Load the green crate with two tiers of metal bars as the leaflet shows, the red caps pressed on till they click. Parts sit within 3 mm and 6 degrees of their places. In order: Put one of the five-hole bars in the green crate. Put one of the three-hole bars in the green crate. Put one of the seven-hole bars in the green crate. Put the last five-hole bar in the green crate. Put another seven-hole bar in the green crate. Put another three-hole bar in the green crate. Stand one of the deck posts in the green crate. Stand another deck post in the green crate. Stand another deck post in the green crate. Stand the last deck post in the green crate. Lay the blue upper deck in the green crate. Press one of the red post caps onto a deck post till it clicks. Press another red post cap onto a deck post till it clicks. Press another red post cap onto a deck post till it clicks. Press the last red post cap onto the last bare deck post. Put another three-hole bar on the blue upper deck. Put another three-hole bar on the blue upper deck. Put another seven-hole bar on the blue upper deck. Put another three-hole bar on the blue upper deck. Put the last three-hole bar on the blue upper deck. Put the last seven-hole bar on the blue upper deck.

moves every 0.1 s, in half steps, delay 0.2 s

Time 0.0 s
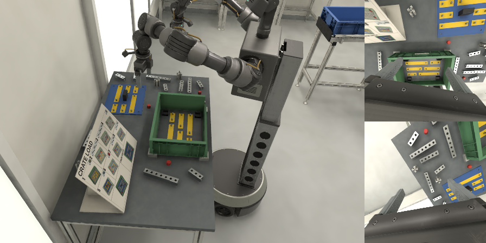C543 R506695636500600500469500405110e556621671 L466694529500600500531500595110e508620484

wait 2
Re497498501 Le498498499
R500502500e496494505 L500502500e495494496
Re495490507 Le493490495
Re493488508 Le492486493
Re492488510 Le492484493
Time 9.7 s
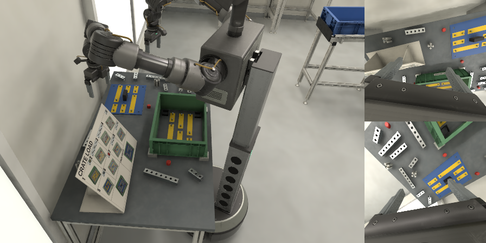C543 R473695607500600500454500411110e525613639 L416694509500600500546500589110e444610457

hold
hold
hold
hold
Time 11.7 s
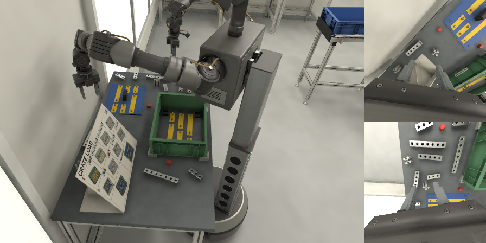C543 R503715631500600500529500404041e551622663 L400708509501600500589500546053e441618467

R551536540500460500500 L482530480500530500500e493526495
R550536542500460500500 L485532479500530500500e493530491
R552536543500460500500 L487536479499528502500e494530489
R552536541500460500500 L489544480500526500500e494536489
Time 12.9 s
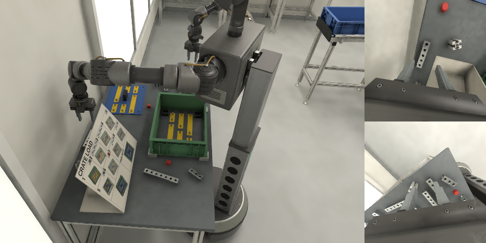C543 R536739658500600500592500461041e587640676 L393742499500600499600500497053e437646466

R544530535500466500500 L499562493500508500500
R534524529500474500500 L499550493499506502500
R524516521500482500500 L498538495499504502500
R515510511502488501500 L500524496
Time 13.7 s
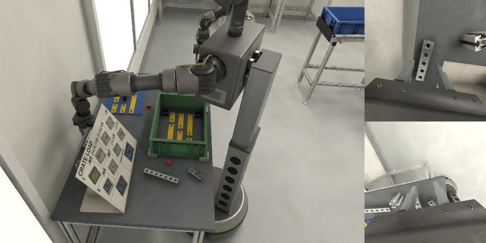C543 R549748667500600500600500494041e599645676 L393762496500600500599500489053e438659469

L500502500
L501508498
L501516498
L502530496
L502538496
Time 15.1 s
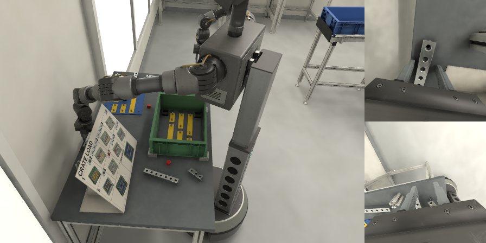C543 R549748667500600500600500494041e599645676 L393771496500600500599500490053e439666471

L500500500500500500463
L501500498
L501498498
L501492498
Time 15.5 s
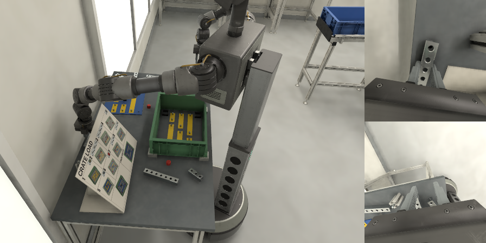C543 R549748667500600500600500494041e599645676 L393771496500600500599500490024e439666471

L500480500
L500464500
L502454501
L500458500
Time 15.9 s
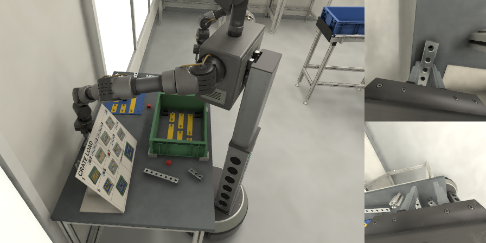C543 R549748667500600500600500494041e599645676 L393768495500600500599500490024e438663469

L502472501
L500486500
hold
hold
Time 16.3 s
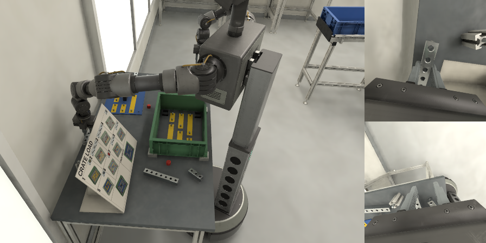C543 R549748667500600500600500494041e599645676 L393761496500600500599500490024e438658467

hold
L501494507500502500500
L502490520500504500500
L504482538500506500500
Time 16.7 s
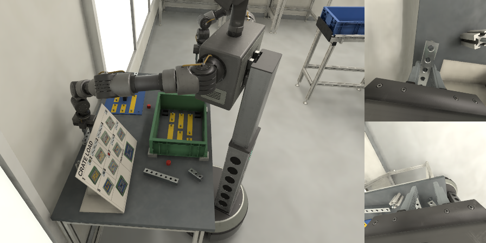C543 R549748667500600500600500494041e599645676 L393761496500600500599500489024e438658467

L507474557500510500500
L512464576500514500500
L520460588500518500500
L534456592500520500500e505464547
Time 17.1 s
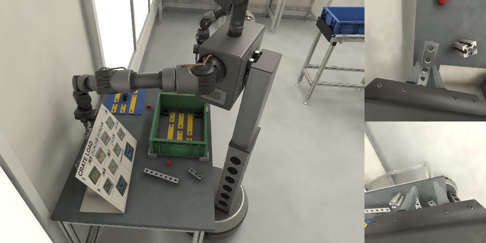C543 R549748667500600500600500494041e599645676 L395756507500600500598500482024e438656474

L547456586500520500500e502462538
L561454577500520500500e501460524
L574456567500520500500e501462513
L582454559501516498500
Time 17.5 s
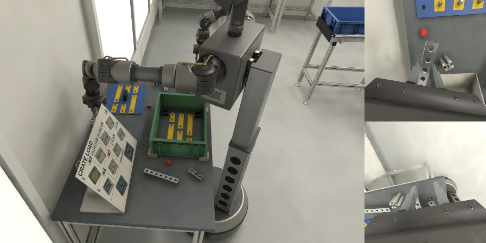C543 R549748668500600500600500494041e599646676 L404747525500600500595500468024e438648482

R500498500 L587456553501510498500
L588456549
L585458546
L573464538e505476519
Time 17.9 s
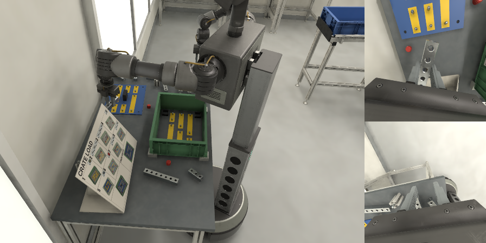C543 R549748667500600500600500494041e599645676 L422737537500600500592500461024e438641484

L561472531e505478519
L541480521
L525488512
L510494506
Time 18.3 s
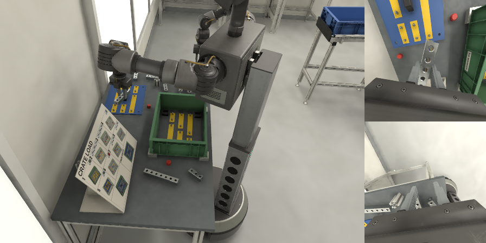C543 R549748668500600500600500494041e599645676 L434732543500600500592500461024e439638487

hold
L500498500
hold
B499500500
B493500507
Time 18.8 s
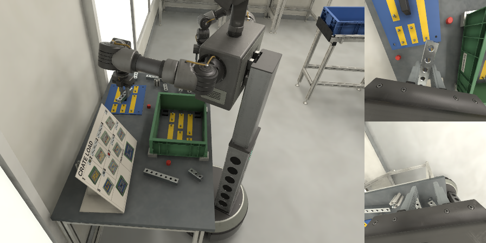C543 R549748668500600500600500494041e599645676 L436731544500600500592500461024e440637489

B480500519
L502496494 B466499533
R506494491 B455498544
R506492490 L510492487 B446497552
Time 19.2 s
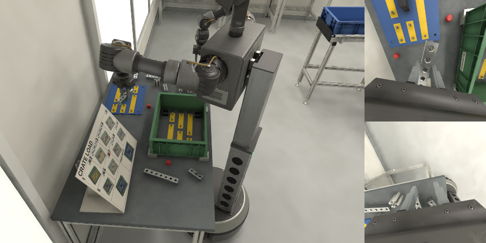C543 R547748665500600499600500498041e598645673 L439732538501600499593499464024e448637478

B441497556
B440497557
B442497555
B448498549
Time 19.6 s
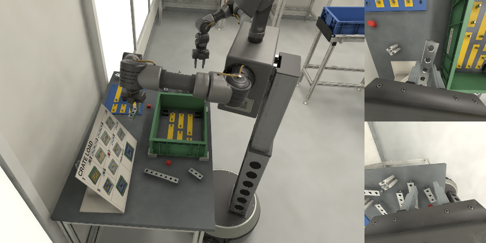C543 R546747647500600500599500514041e594645665 L460731504500600500598500479024e479637446

B458498539
B470499528
B485500514
R495506507 L491504507
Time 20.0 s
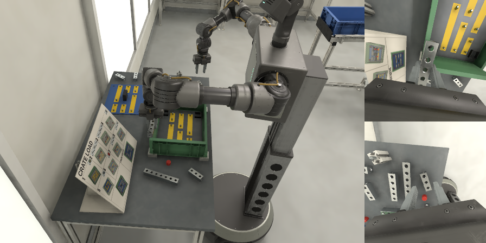C543 R548747633499600500596500527041e592645658 L483730479500600500600500493024e505637427

R495506507
hold
hold
hold
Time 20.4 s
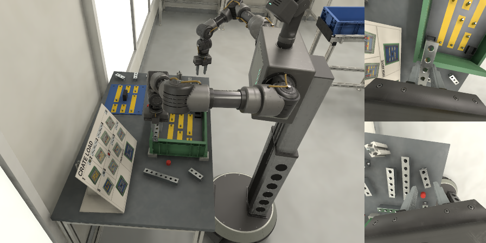C543 R548748633500600500596500529041e593646657 L484731478500600500600500494024e506637427

R504500495 L507498505
R501508498 L503502519
R497512501 L509506536
R500512500 L516506550
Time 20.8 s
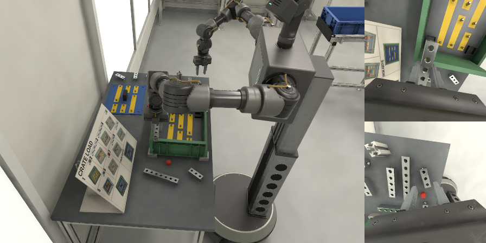C543 R548748631500600500596500529041e592646657 L485731478500600500600500495024e506637428

R503514497500498500500 L531512562
R505518493 L544518566
R506522491500498500500 L554530559
R503524493500498500500e502520501 L558542549
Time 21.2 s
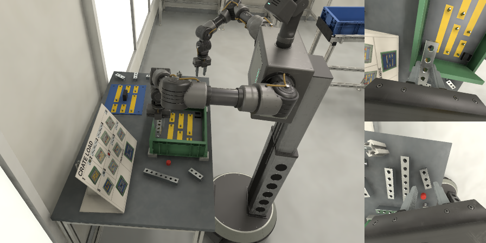C543 R548751631500600500596500529041e591647657 L489733489500600500600500495024e506641438

R501524492 L563556536e502540533
R503524493500498500500 L567564527e502544531
R503522493 L566570518
R505524493500498500500 L559572509
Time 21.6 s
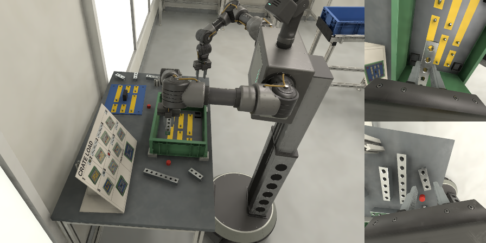C543 R549756630500600500595500530041e590650656 L502743499500600500600500495024e506649445

R502516494 L542564504
R502512496 L525554502
R501508498 L513538499
R502506496 L507524499
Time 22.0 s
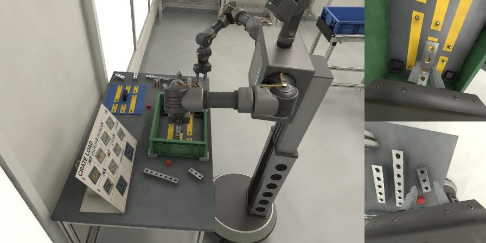C543 R549760629500600500595500532041e588652656 L512756501500600500600500495024e507658448

L503510499
L502502501
R502500501
R500500500500498500500
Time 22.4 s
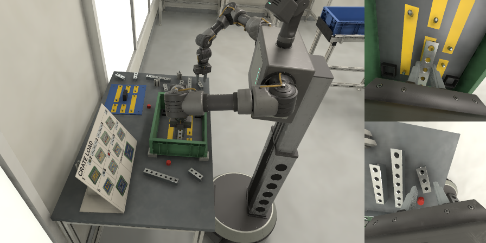C543 R549761628500600500595500532041e588653655 L514763501500600500600500495024e508663449

L501498498
hold
hold
hold
hold
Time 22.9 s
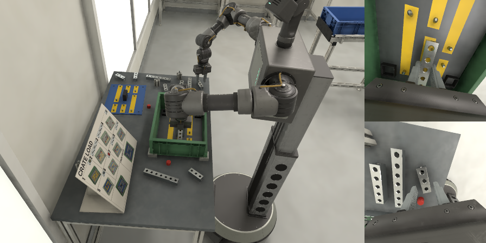C543 R549762628500600500595500532041e588653655 L514763501500600500600500495024e508663448

R502500501
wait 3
L498500504
L498500506
L500502504
L499504502
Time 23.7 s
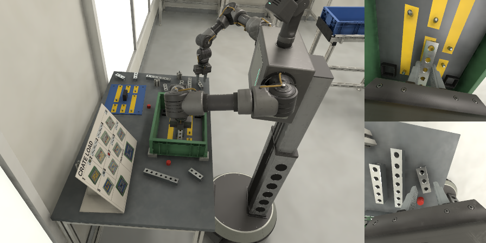C543 R550762628500600500595500532041e588653656 L514763501500600500600500495024e508663449

L500510500
R501498498 L500516500
L500518500
L500518500
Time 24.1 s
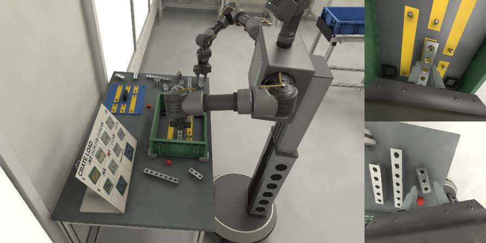C543 R550762628500600500595500532041e588653656 L514764502500600500600500495024e508665450

L500514500
R502500501 L502508501
hold
hold
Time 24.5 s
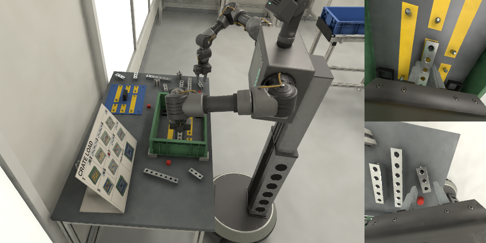C543 R550761628500600500595500532041e588653656 L514768502500600500600500495024e509667450

hold
R500508500
R500516500 L500498500502500501515
R499526502 L500498500502500501513
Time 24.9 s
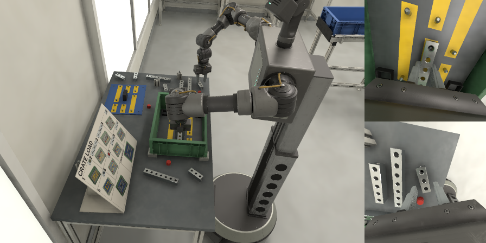C543 R550762628500600500595500532041e588653656 L514768502500600500600500495024e509667450

R499534502 L500496500500500500500
R500532500 L501490498
R498522499501500503460 L499478497
L497456490500496500500e490462487
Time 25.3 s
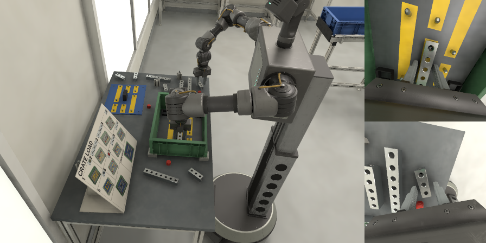C543 R550768628500600500595500532041e586657654 L514767502500600500600500494037e509666450

L496436483500490500500
L489420468500482500500
L485414453500474500500
L480414438501466498500
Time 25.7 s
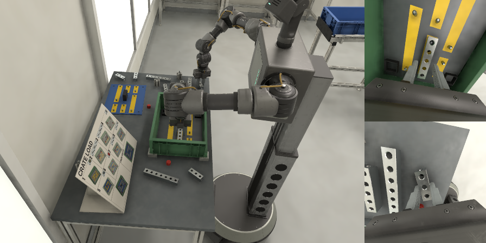C543 R550770629499600500595501532024e586658654 L513755498499600500600501501037e506657445

L478422433501462498500e497430428
L477438430498460499500e501428434
R500498500 L479454431498460499500e507446436
R500492500 L480474433499462497500
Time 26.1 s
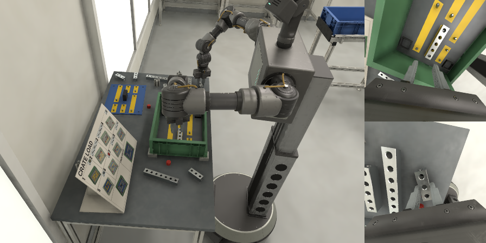C543 R549769628499600500595501532024e586658654 L508738485499600501596501528037e506643430

R502480501 L478488433500462500504
R500464500 L475498429500460500500
R498454499 L476504427500460500500
R501460498 L477514430500460500500
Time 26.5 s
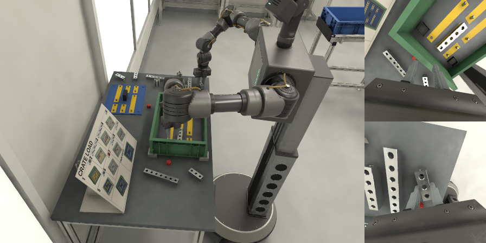C543 R550767629499600500595501532024e587657655 L504735472500600500586500551038e507640419

R500474500 L478524433500462500500
R500488500 L478544433500462500500e518522451
R500496500 L479562431500462500500e519536454
R502498501 L477572434500462500500e518546460
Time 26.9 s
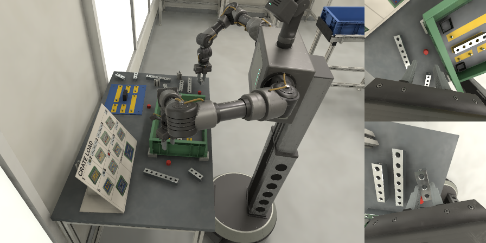C543 R549760628499600500595501532024e590653656 L498740456500600500565500576041e512644403

L477578434500462500500
R500500500 L481570440500466500500
L485558451499472502500
R500500500 L489540468499482502500
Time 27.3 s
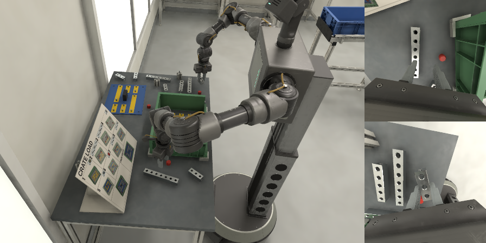C543 R550759628499600500595501532024e590653656 L493756442501600500543499590041e516654396

L495524481500490500500
L497510492
hold
hold
